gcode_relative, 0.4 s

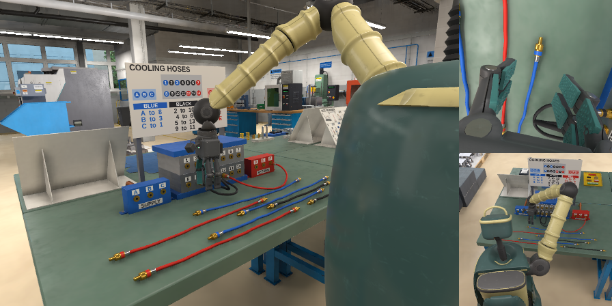R 663 -205 108, 1 3 -100, 92 -40 0, 64. Base. Camera 73 458 391, 59 -78 -21, -80 -59 -3

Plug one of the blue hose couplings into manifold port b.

G91 G1 X0.1 Y0.6 Z-5.2 A0.0 B0.1 C2.5 S63.6
